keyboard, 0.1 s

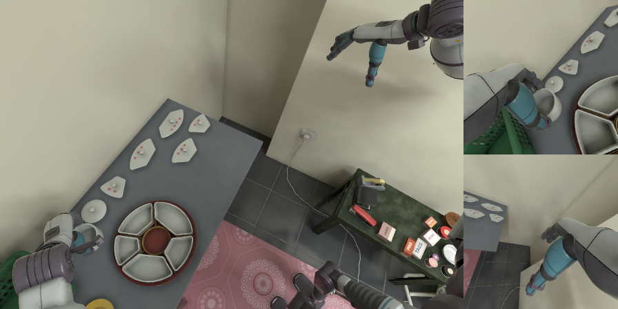R 396 490 587, 0 100 0, -64 0 77, 119, tips 21 -14 152, 30 130 154, 6 130 155. L -401 788 136, -1 100 0, 65 1 -76, 77, tips 22 -10 153, 34 -107 154, 9 -107 154. Base. Camera 898, 6 87 48, 100 -7 0

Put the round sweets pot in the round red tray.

L> d26 r3 w2 e6 x15
